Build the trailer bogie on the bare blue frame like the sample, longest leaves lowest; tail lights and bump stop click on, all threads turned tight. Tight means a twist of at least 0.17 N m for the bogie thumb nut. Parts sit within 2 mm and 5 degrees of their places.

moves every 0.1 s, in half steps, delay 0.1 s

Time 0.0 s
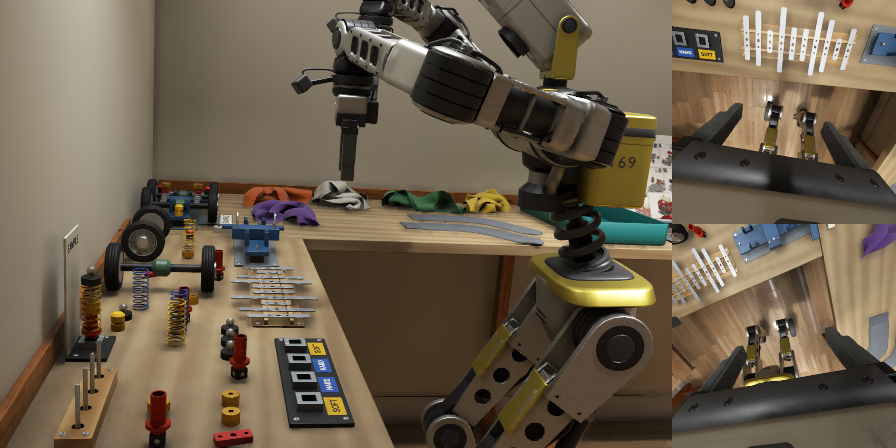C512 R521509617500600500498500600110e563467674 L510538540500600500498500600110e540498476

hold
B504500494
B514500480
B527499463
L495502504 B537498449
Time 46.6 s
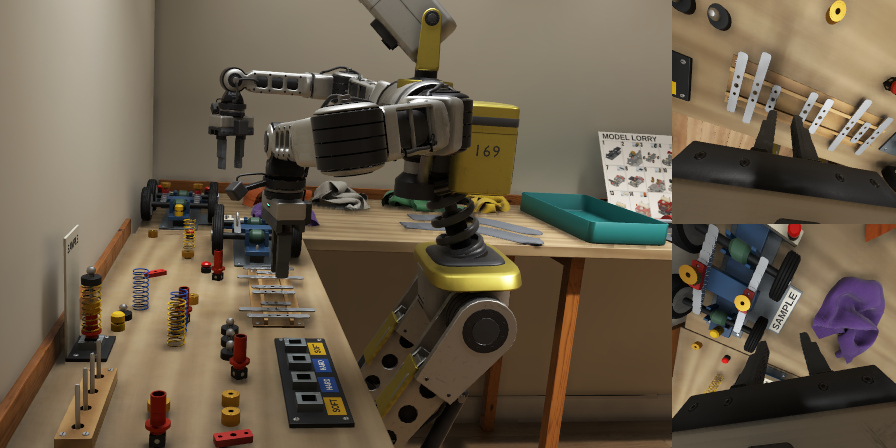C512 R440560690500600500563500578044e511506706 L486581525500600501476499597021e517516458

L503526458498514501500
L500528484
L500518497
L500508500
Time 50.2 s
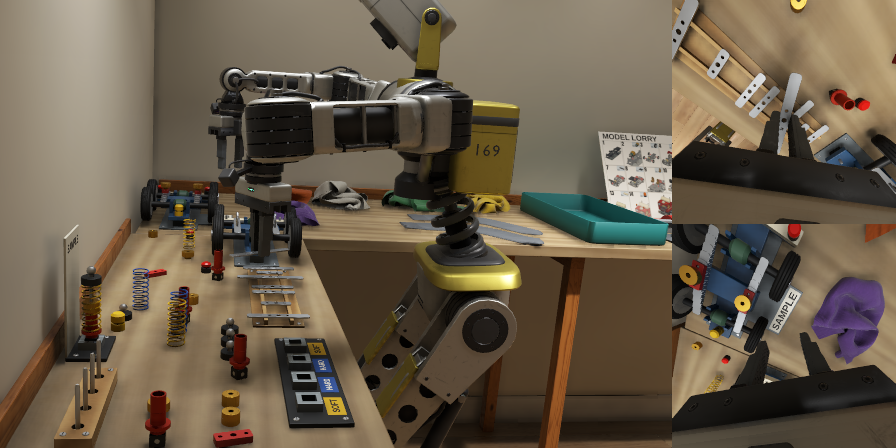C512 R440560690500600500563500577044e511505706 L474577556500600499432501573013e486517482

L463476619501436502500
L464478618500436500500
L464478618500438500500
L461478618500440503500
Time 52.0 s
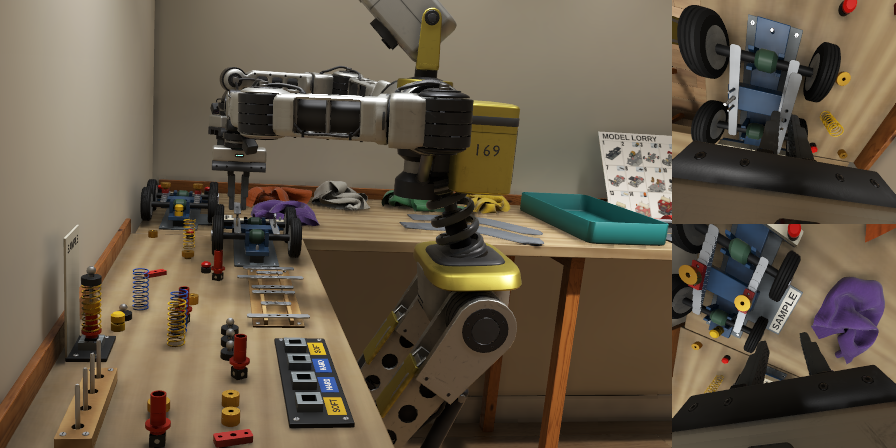C512 R440560690500600500563500578044e511505706 L456571616500600500401500484013e474515547

L500522500
L499524498
L500524497
L500522497
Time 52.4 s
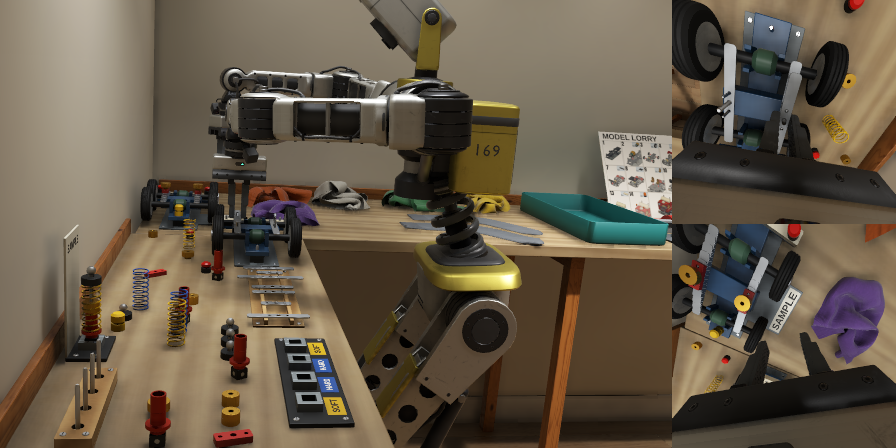C512 R440560690500600500563500577044e511505706 L456576616500600500401500484013e475518546

L500518497
L500510497
hold
hold
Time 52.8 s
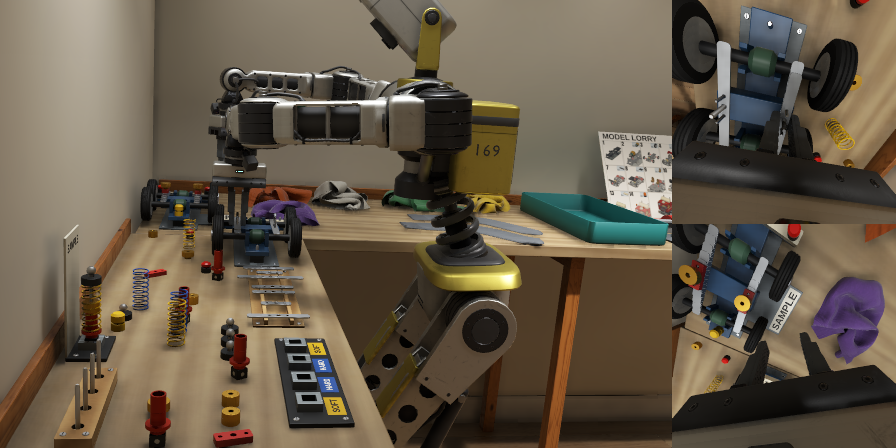C512 R440560690500600500563500577044e511505706 L456579616500600500401500484013e475519546

L500504497499500498510
L500504497499500498508
hold
hold
L500486500
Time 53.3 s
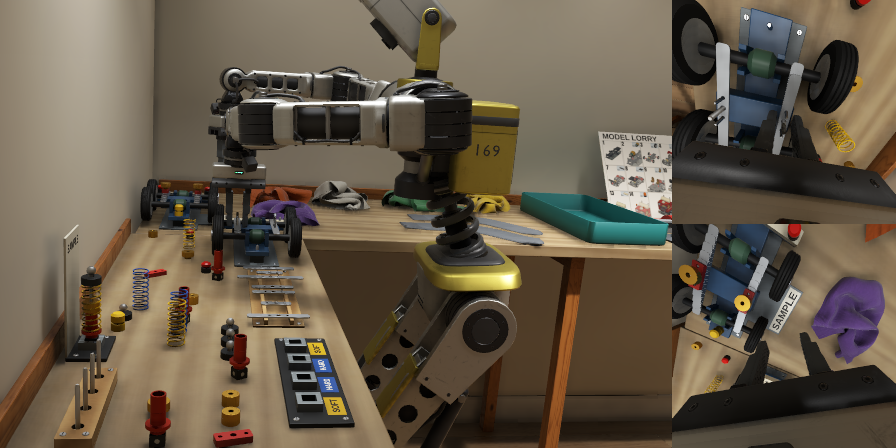C512 R440560690500600500563500578044e511505706 L456580616500600500401500484021e475520547

L500466500
L505450490500506500500
L514446470500518500500
L524464442500540500500
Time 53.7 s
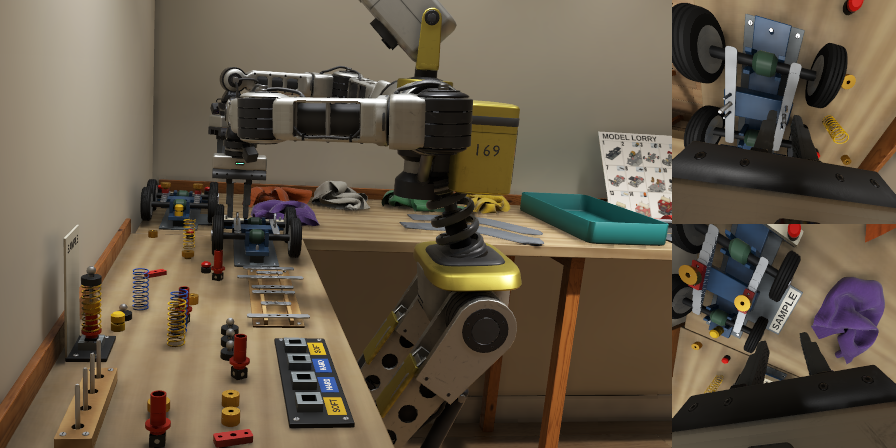C512 R440560690500600500563500577044e511505706 L456573615500600500401500486021e474516545

L536496416500566500500
L542520401500582500500
L542526401499588498500
L543526405499592498500
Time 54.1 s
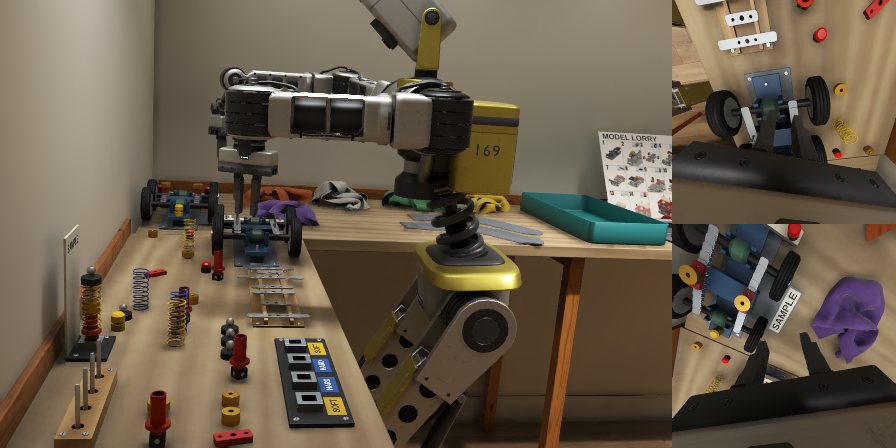C512 R440560690500600500563500578044e511505706 L464571596499600500407499538021e472515521

L541526407499592498500
L541526404499590498500
L543524403499588498500
L539530411499574498500
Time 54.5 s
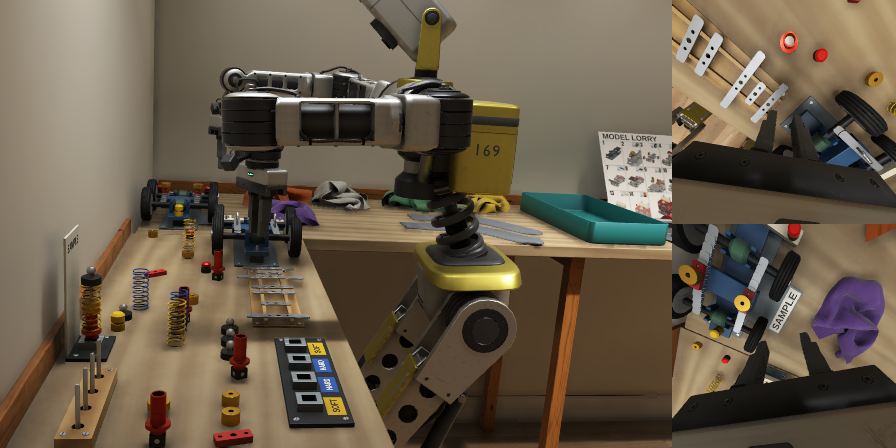C512 R440560690500600500563500578044e511505706 L473577575499600500452499588021e476517500

L531538429499552498500
L521540453499530498500
L509534479499512498500
L502526496
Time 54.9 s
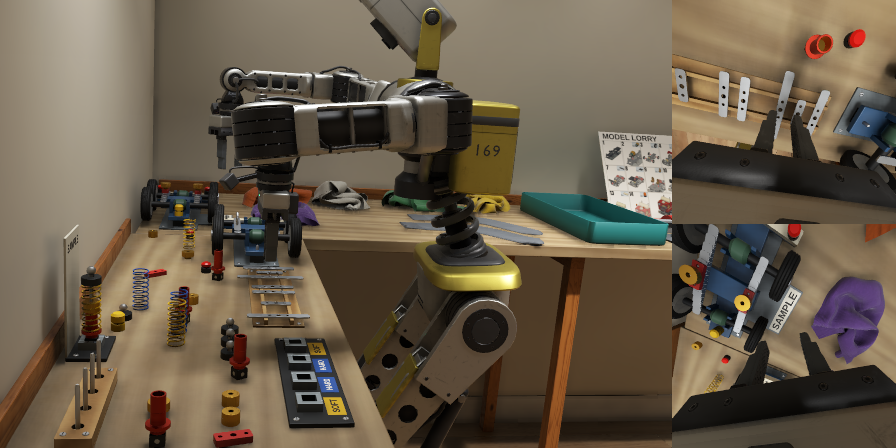C512 R440560690500600500563500577044e511505706 L479583562500600500484500599021e481519491

L500514500
hold
hold
hold
hold
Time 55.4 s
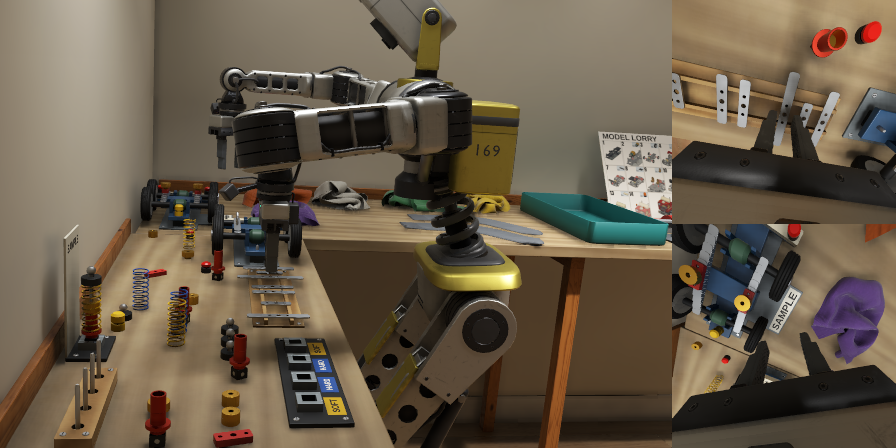C512 R440560690500600500563500577044e511505706 L479587561500600500484500599021e481521490

L500508500
L501518502
L501522502
L500520500
L500512500
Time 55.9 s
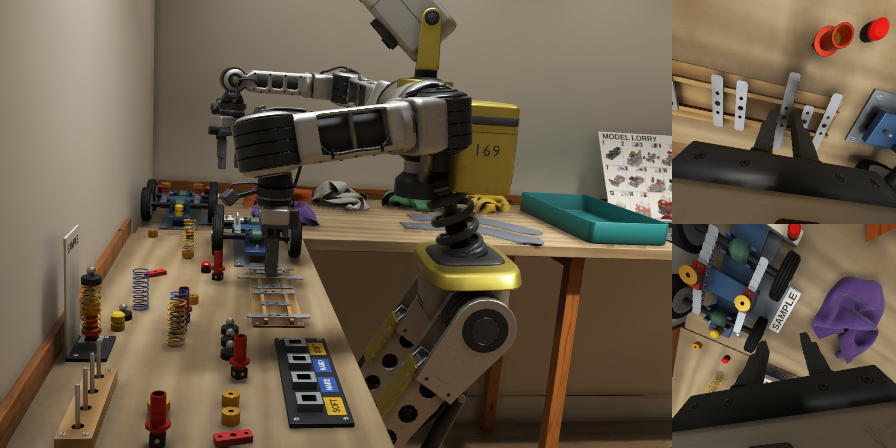C512 R440560690500600500563500578044e511505706 L479590562500600500484500599021e481523491

hold
hold
L500500500500500500479
hold
hold
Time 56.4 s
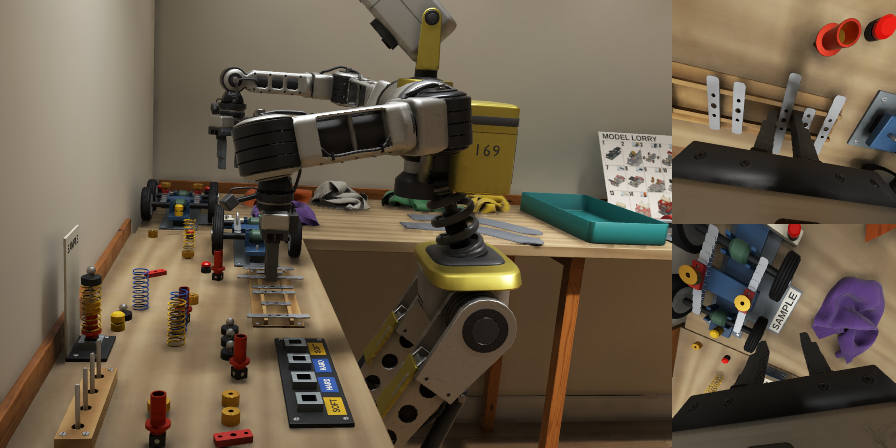C512 R440560690500600500563500578044e511505706 L479591562500600500484500599013e482524491

hold
L500496500
L500478503500498500500
L499458511500494500500
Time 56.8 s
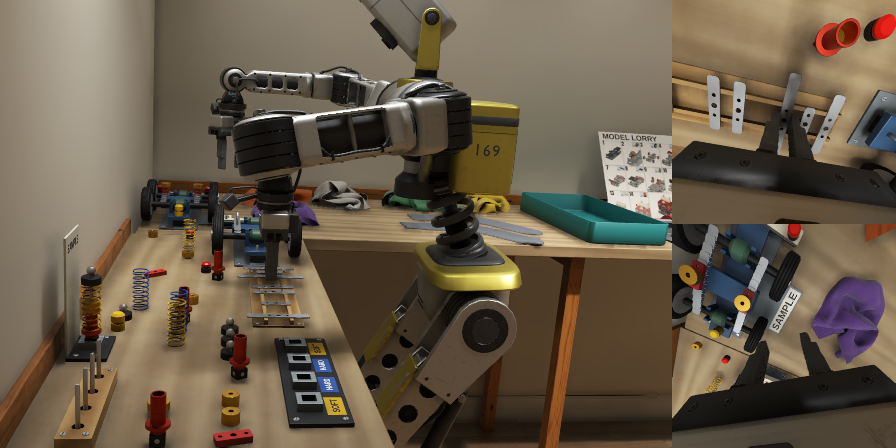C512 R440560690500600500563500578044e511505706 L479590562500600500484500599013e481523491

L497446534500482500500
L496438556500466500500
L494432573500450500500e468466570
L494432579500440500500
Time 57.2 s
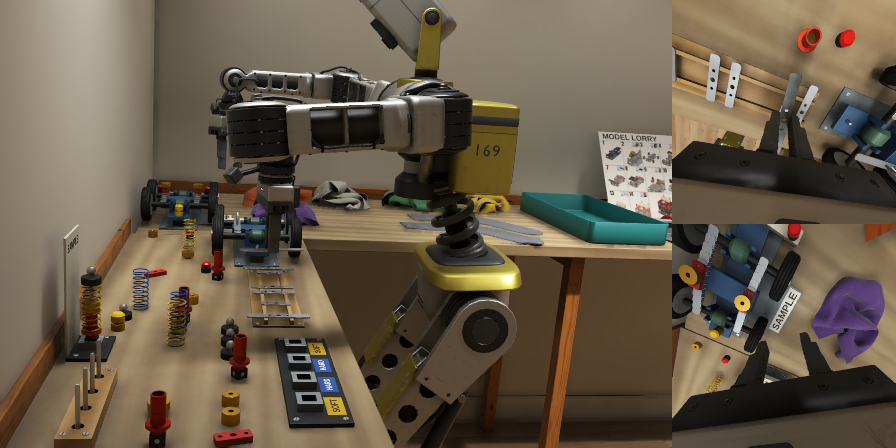C512 R440560690500600500563500577044e511505706 L479578571500600500466500594013e478519497

L496446578501436502500
L497466574501434502500
L496482572500434500500
L495492571500434500500
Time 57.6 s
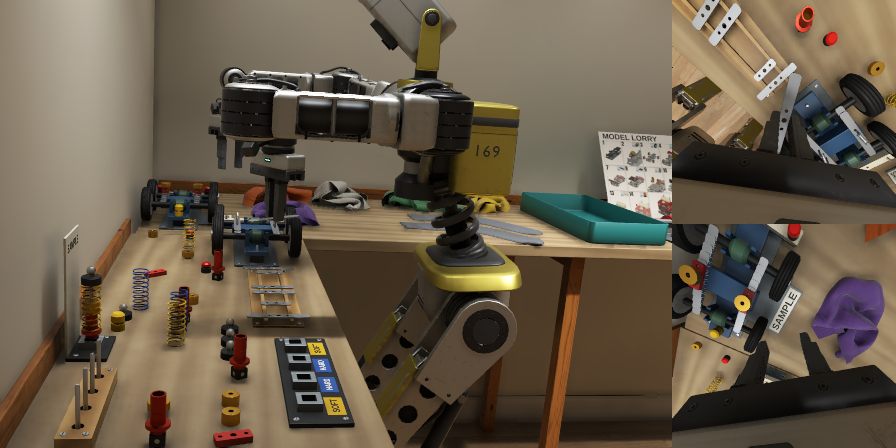C512 R440560690500600500563500577044e511506706 L478568587500600500426500567013e473513514

L495496571501434502500
L495496571501434502500
L494494576501434502500
L495494580501436502500
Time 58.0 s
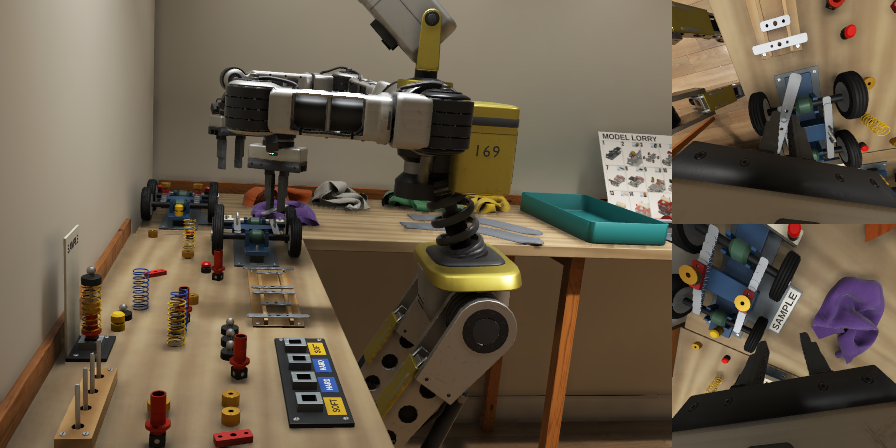C512 R440560690500600500563500577044e511506706 L477567603500600499403500524013e472512529

L496500578501446502500
L495506568501458502500
L495518541501476502500
L499524514500490500500
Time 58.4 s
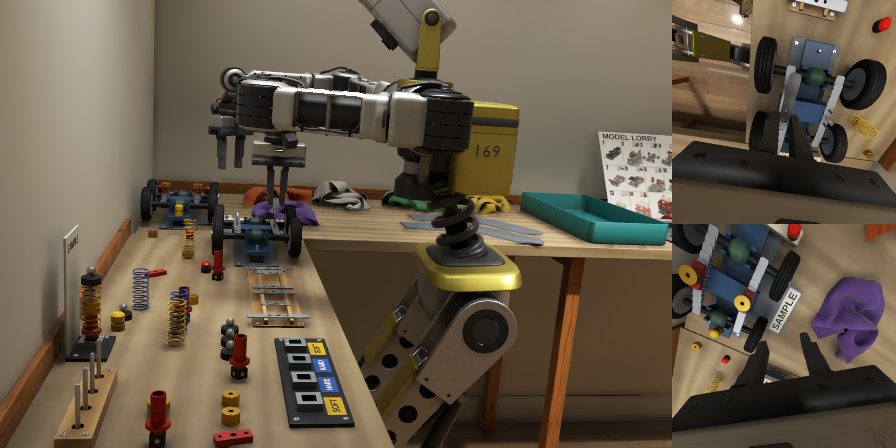C512 R440560690500600500563500577044e511506706 L476567619500600500401500487013e474512546

L500518500502498499500
L500506500
L500502500
hold
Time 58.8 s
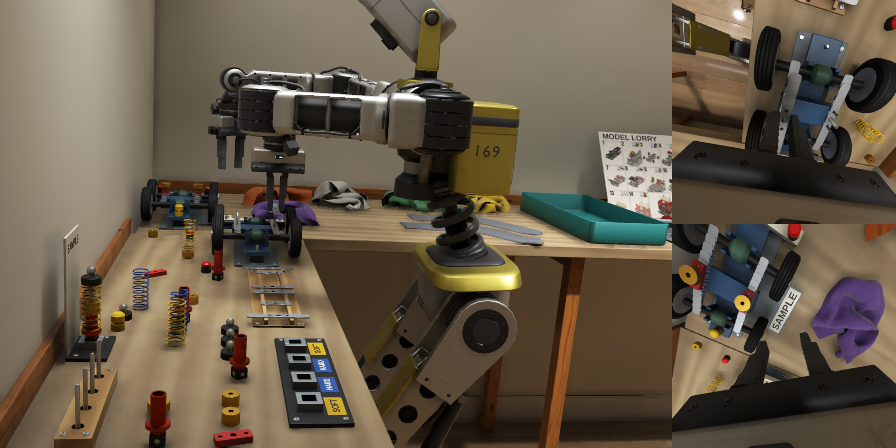C512 R440560690500600500563500578044e511506706 L476571619500600500401500485013e475514547

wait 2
L499504498
L497510500
L497518500
L500522500
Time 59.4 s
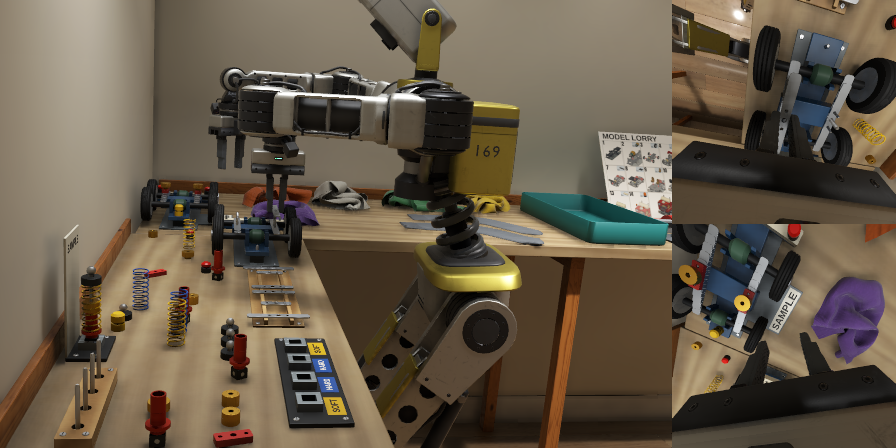C512 R440560690500600500563500577044e511506706 L475572619500600500401500485013e475515547

L500524500498500501500
L500524500
L500522500
L500518500
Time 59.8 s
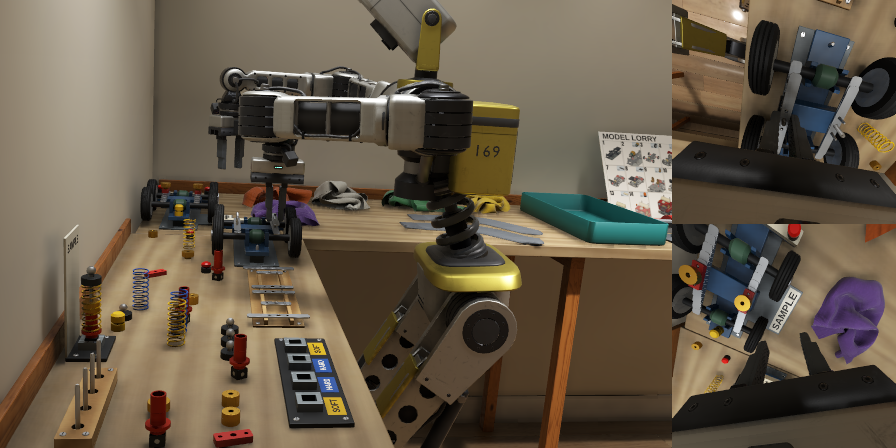C512 R440560690500600500563500577044e511506706 L475577619500600499401499485013e475518548

L500510500
hold
hold
L499502498500500500510
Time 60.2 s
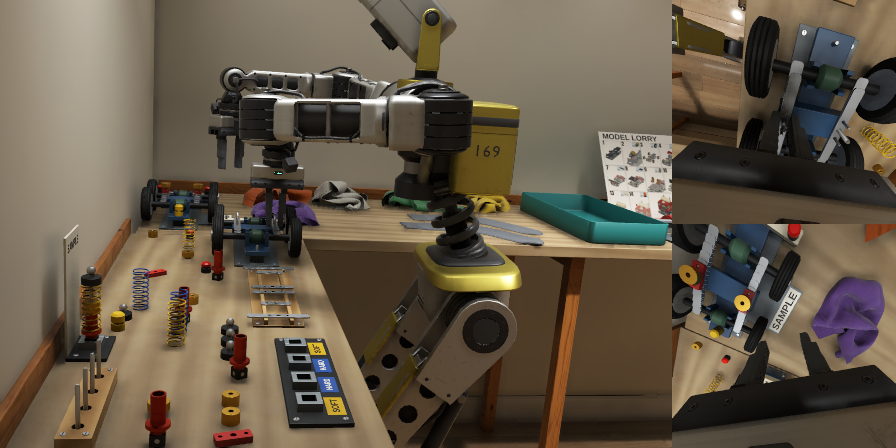C512 R440560690500600500563500577044e511506706 L475579619499600500401499485013e475518548

L499502498500500500508
hold
hold
L501486502
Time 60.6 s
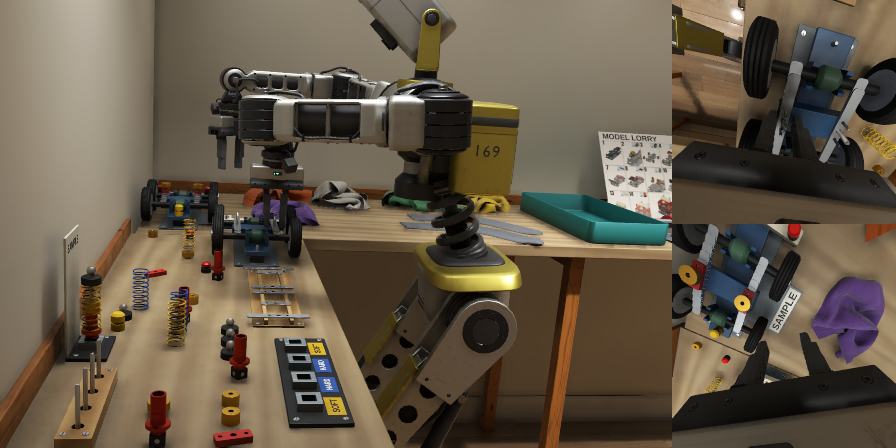C512 R440560690500600500563500577044e511506706 L475579619499600500401499485021e475518547

L501464502
L503450485500504500500
L505450454500512500500
L507464423500524500500
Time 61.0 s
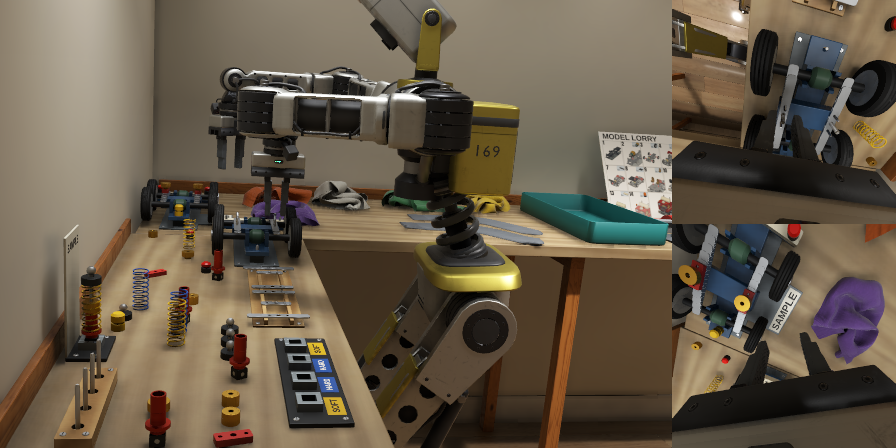C512 R440560690500600500563500577044e511506706 L476572617499600500401499487021e474515546

L511484396499534498500
L515500382499544498500
L515510376499550498500
L515516376499554498500
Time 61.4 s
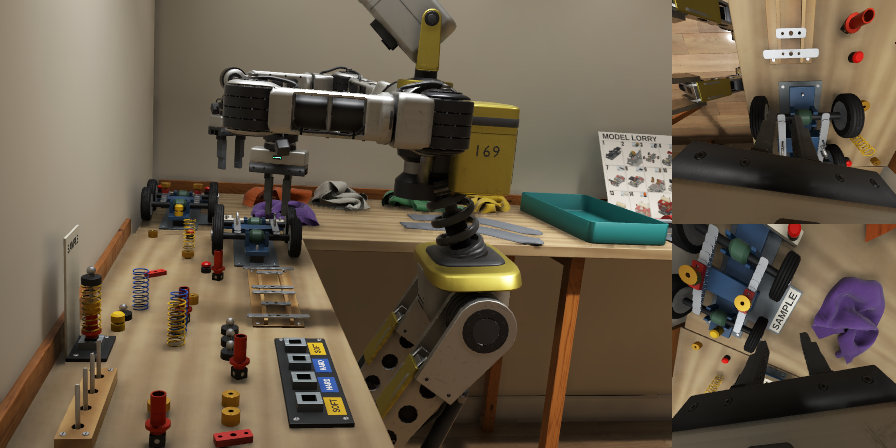C512 R440560690500600500563500578044e511506706 L479569590499600500402499520021e472512519

L514520378499556498500
L514522378499558498500
L515522376499560498500
L514520378499560498500
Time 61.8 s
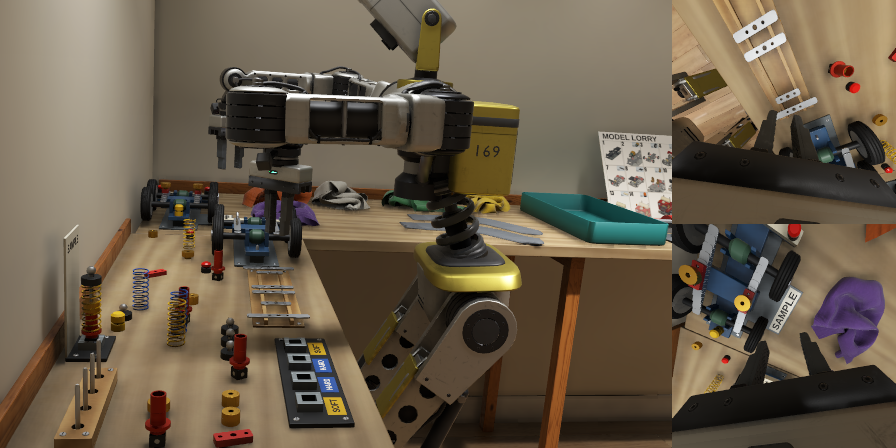C512 R440560690500600500563500578044e511506706 L481573567499600500416499554021e477514499

L514520378499560498500
L514520378499558498500
L516520378499556498500
L515520379499552498500
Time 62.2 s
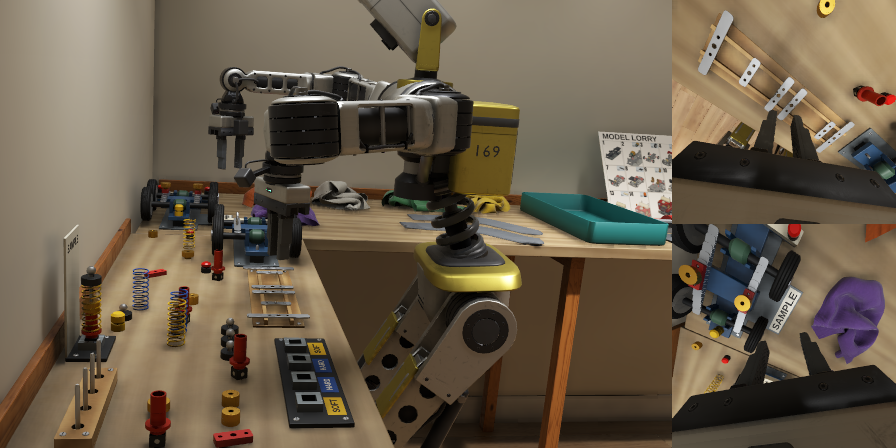C512 R440560690500600500563500578044e511506706 L484577540500600500447500585021e495515472

L513518380497548500500
L513520389498540501500
L511522406500532500500
L506524434499520498500
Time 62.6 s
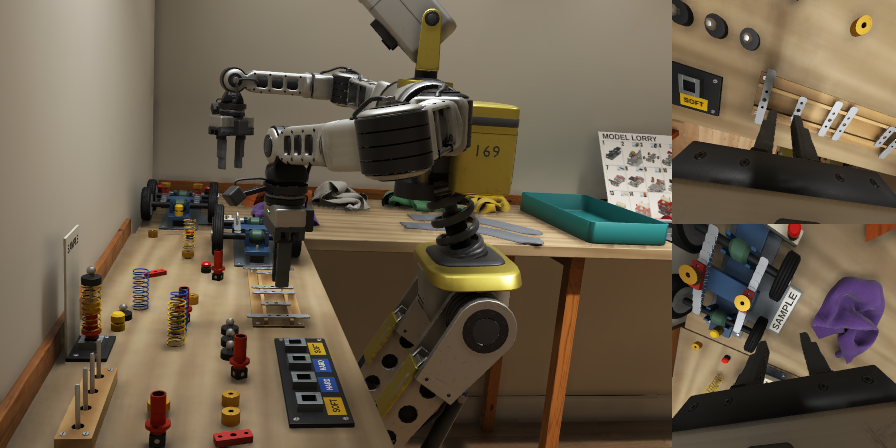C512 R440560690500600500563500578044e511506706 L487581516499600500478499597021e522516456

L502528469499510498500
L499526490
L499514498498500501500
hold
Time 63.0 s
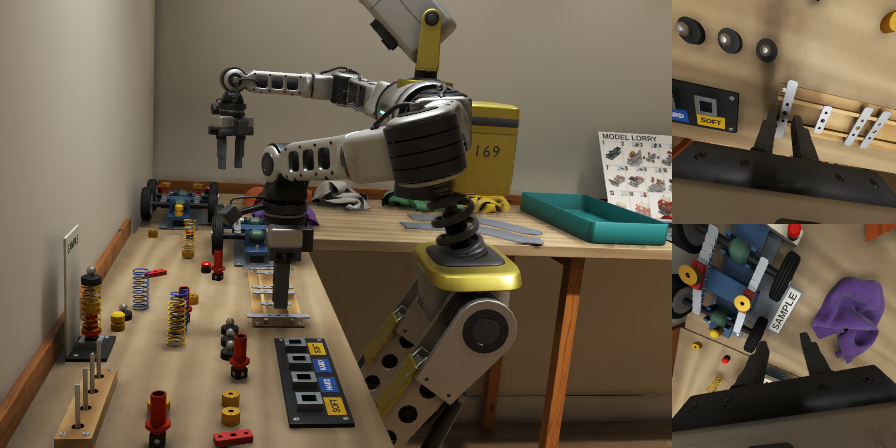C512 R440560690500600500563500577044e511506706 L487586509500600500485500599021e531517454

hold
hold
hold
L500510503
L501520504502500499500
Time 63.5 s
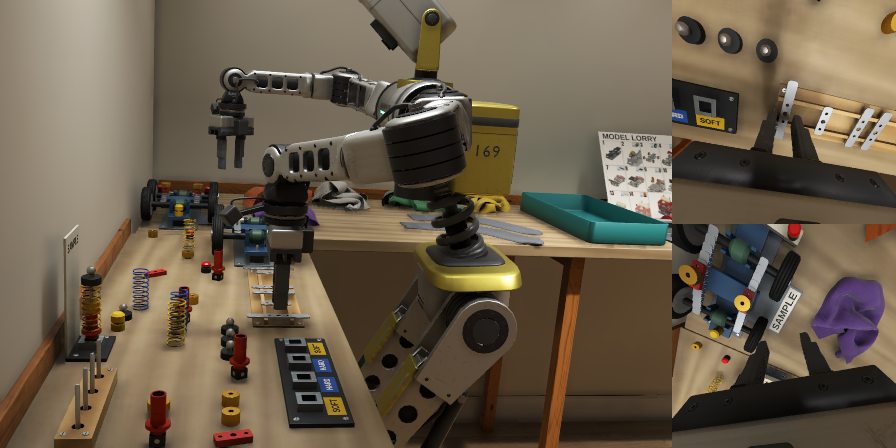C512 R440560690500600500563500577044e511506706 L488587509499600500484500599021e531517454

L501522502e490498503
L500520500
hold
L500504500
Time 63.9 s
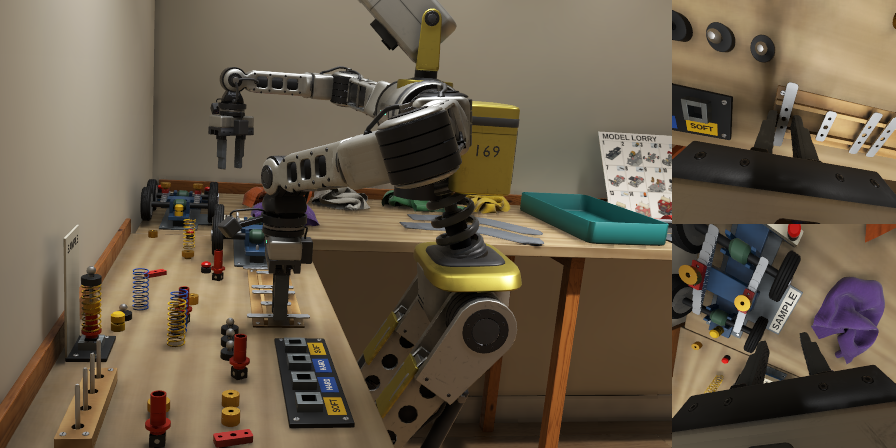C512 R440560690500600500563500577044e511506706 L488591510500600500485500599021e529517454

hold
hold
L500500500500500500479
hold
hold
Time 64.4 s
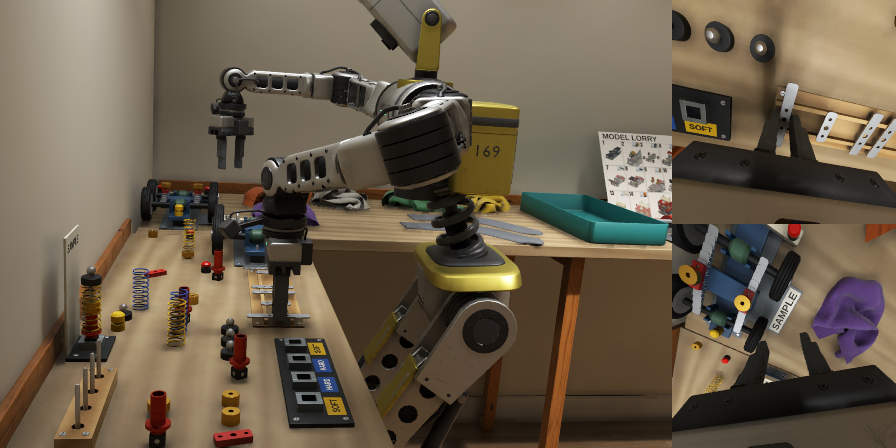C512 R440560690500600500563500578044e511506706 L488591510500600500484500599013e529517454

hold
L500496500
L497482508500498500500
L493466522500494500500
L486466551500484500500
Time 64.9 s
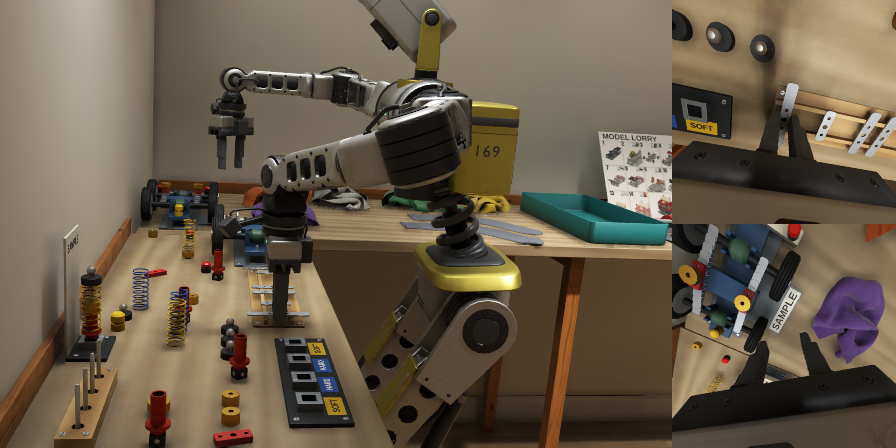C512 R440560690500600500563500578044e511506706 L487590510500600500484500599013e529517454

L476474579500474500500
L468478598500466500500
L468478610500458500500
L466478614500452500500
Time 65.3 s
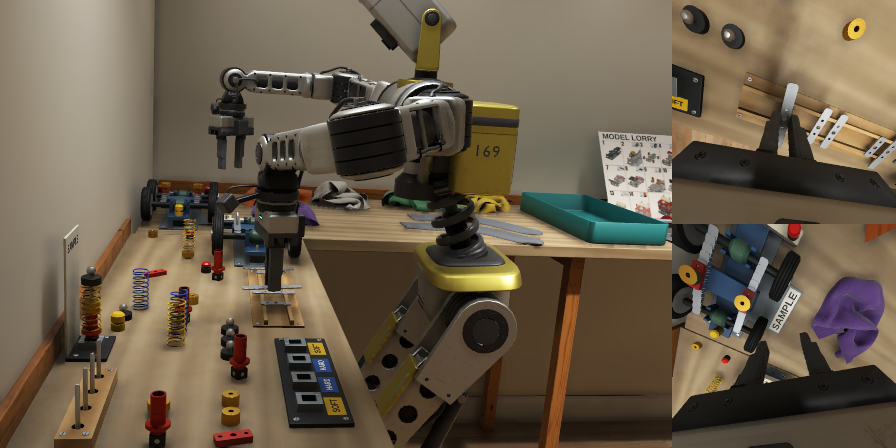C512 R440560690500600500563500577044e511506706 L482583529500600500463500593013e504517465

L466478614500448500500
L467476612501446502500e409492597
L467476612501444502500
L466478614501444502500
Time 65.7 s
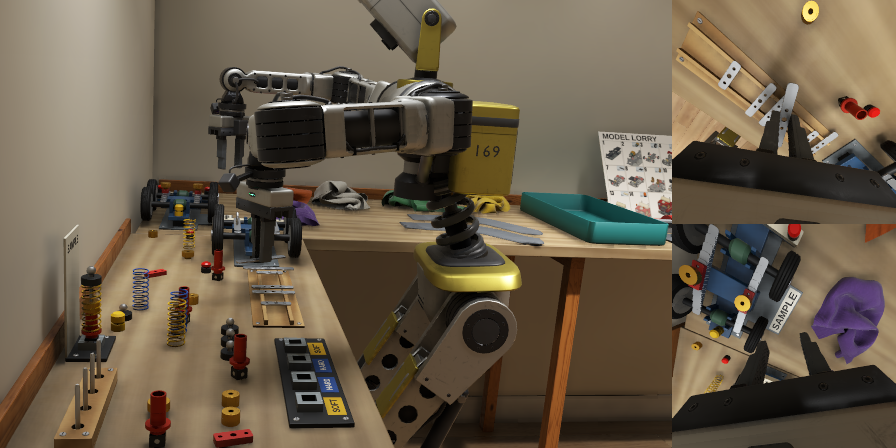C512 R440560690500600500563500577044e511506706 L475578551500600499434501575013e488517480

L465478612500442500500
L465476612501442502500
L467478612501444502500
L466478611501448502500
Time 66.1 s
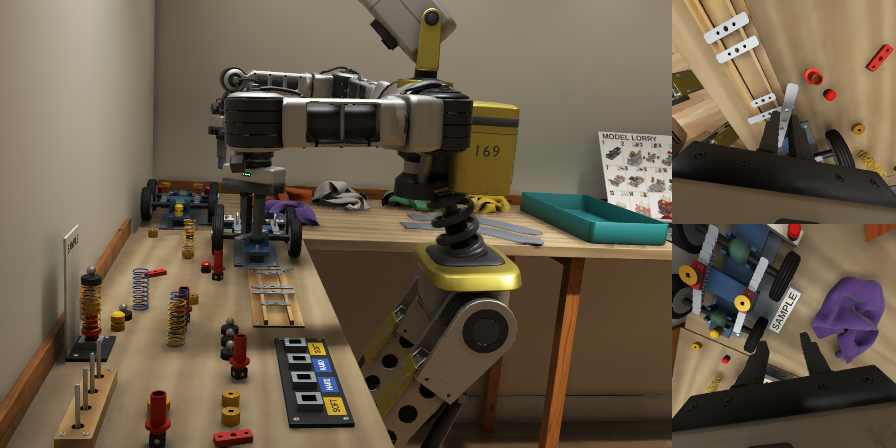C512 R440560690500600500563500577044e511506706 L467573578500600500407501535013e474515510

L466478611501450502500
L466478611501454502500
L466482608501458502500
L470488594501468502500
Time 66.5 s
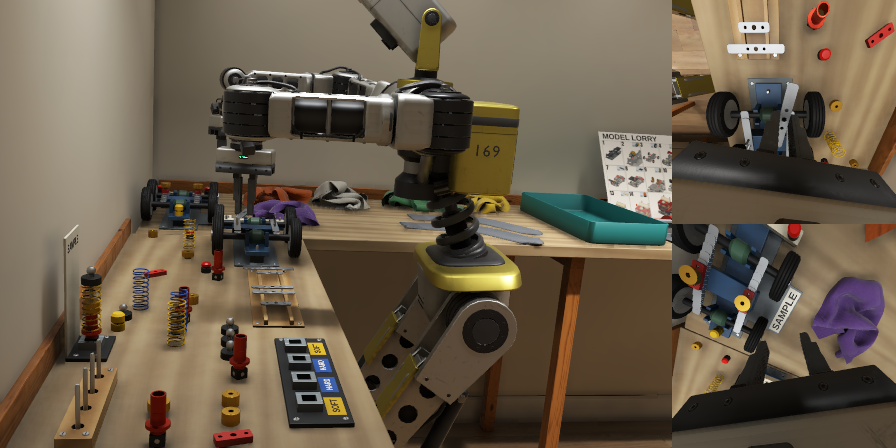C512 R440560690500600500563500577044e511506706 L460568603501600500400501500013e472513535

L476496573501476502500
L484510543501486502500
L492524515
L497520503
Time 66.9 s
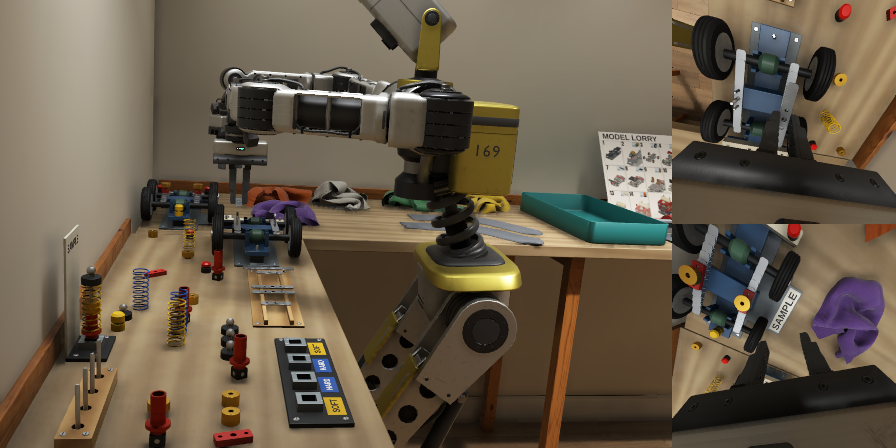C512 R440560690500600500563500578044e511506706 L456569616501600500401501484013e474514547

L499508498
hold
hold
hold
L500506500
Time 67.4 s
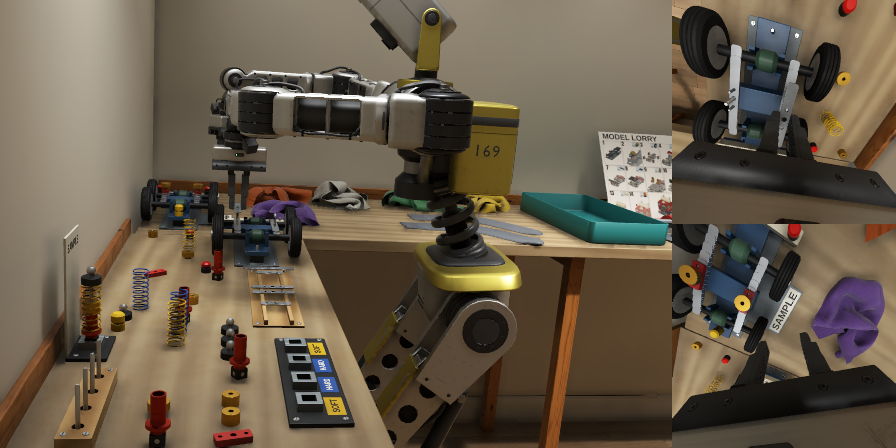C512 R440560690500600500563500578044e511506706 L456570616500600500401500484013e474515546

L500514500
L500518500498500501500
L500520500
L500524500
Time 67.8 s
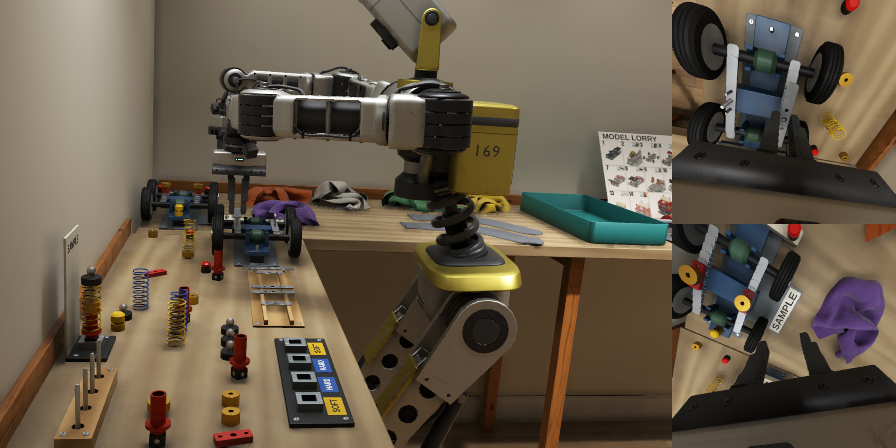C512 R440560690500600500563500577044e511506706 L456574616500600500401500484013e475516547

L500524500
L502520499
L500514500
L500508500
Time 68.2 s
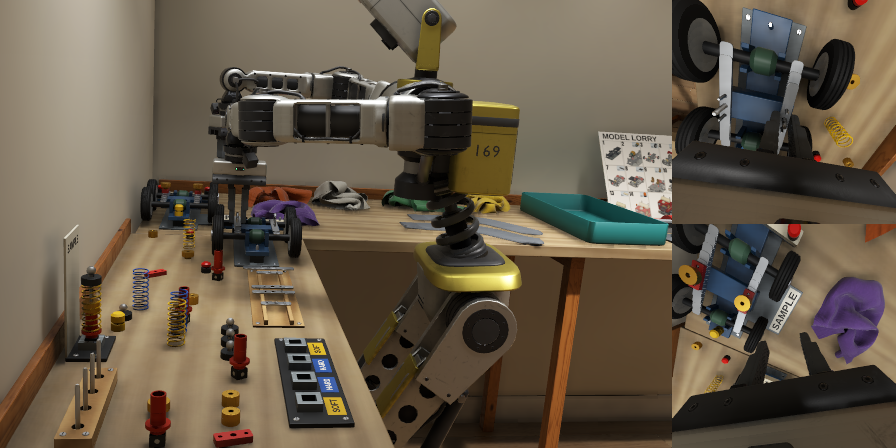C512 R440560690500600500563500577044e511506706 L456578616500600500401500485013e475518547

hold
hold
L500502500500500500510
L500502500500500500508
hold
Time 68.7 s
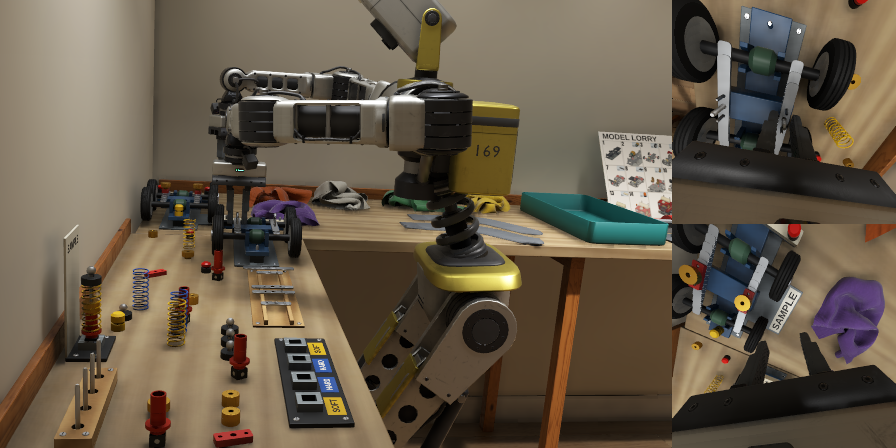C512 R440560690500600500563500578044e511506706 L456579616500600500401499484023e475519547

hold
L502490499
L500470500
L505456490500508500500
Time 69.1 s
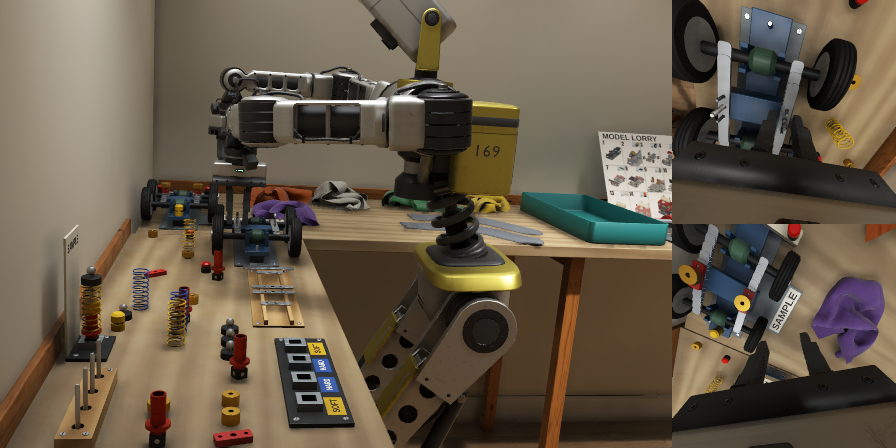C512 R440560690500600500563500577044e511506706 L456578616500600500401500484021e475518547

L515456471500524500500
L525474449500546500500
L535498436500568497500
L538514433499580498500
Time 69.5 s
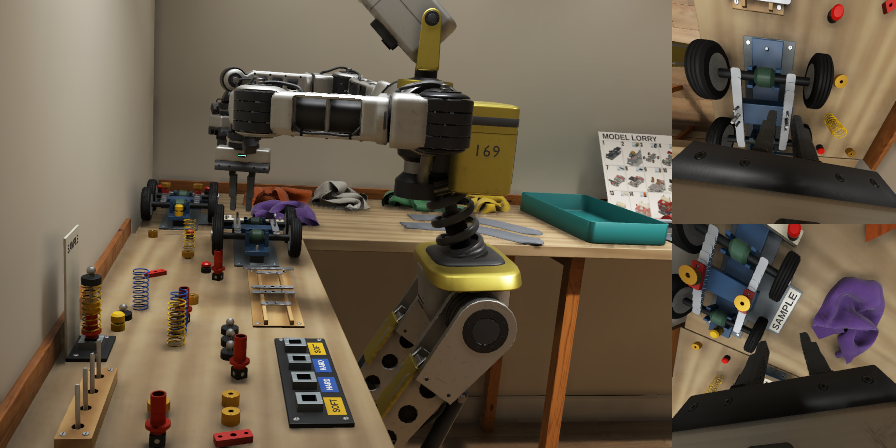C512 R440560690500600500563500578044e511506706 L459570610499600500400499503021e473514539

L536518435499584498500
L535518436499586498500
L533520437499584498500
L535524436499584498500
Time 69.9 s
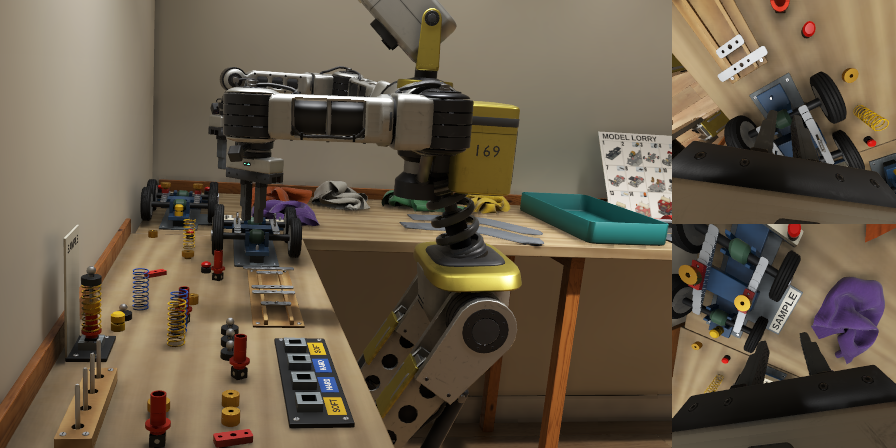C512 R440560690500600500563500577044e511506706 L468574594499600500426500567021e472516521

L538530433499584498500
L535536436499574498500
L530540446500554500500
L521538463502534499500
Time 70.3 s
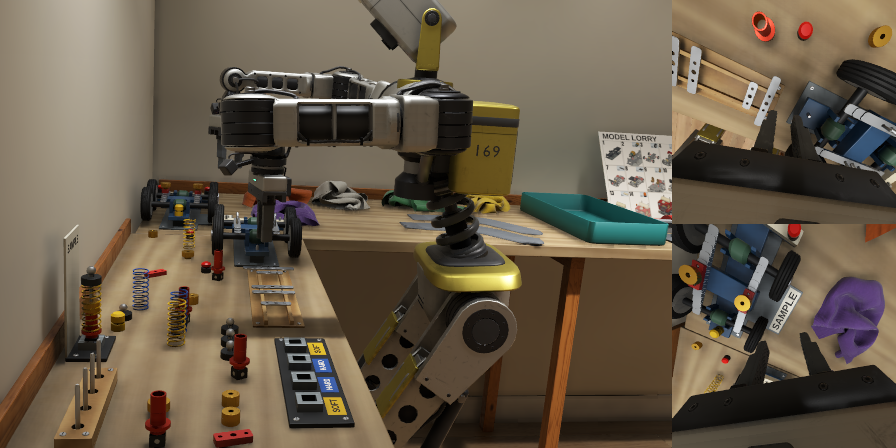C512 R440560690500600500563500578044e511506706 L474580582499600500470500595021e474518510

L508532482499516498500
L502522496
L500512500
hold
